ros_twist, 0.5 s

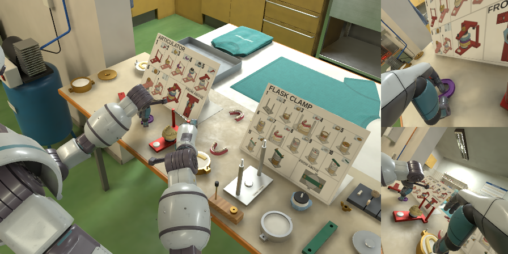R 651 -116 158, 44 32 -84, 68 49 54, 94, tips 21 1 153, 30 115 155, 6 115 155. L 723 254 3, -1 1 -100, -47 -88 0, 3, tips 24 -39 133, 27 -71 135, 9 -54 83. Base. Camera -7 -818 1051, 53 55 -64, 72 -69 0

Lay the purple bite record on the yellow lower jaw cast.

right_twist: {linear: {x: 0.000, y: 0.000, z: 0.000}, angular: {x: 0.00, y: 0.00, z: 0.00}}
right_gripper: {position: 0.094}
right_thumb: {thumb_x: 0.000, thumb_y: 0.000, thumb_z: 0.000}
right_index: {index_x: 0.000, index_y: 0.000, index_z: 0.000}
right_middle: {middle_x: 0.000, middle_y: 0.000, middle_z: 0.000}
left_twist: {linear: {x: -0.002, y: -0.002, z: 0.026}, angular: {x: 0.01, y: -0.01, z: -0.05}}
left_gripper: {position: 0.000}
left_thumb: {thumb_x: 0.000, thumb_y: 0.000, thumb_z: 0.000}
left_index: {index_x: 0.000, index_y: 0.000, index_z: 0.000}
left_middle: {middle_x: 0.000, middle_y: -0.002, middle_z: -0.002}
cmd_vel: {linear: {x: 0.000, y: 0.000}, angular: {z: 0.000}}
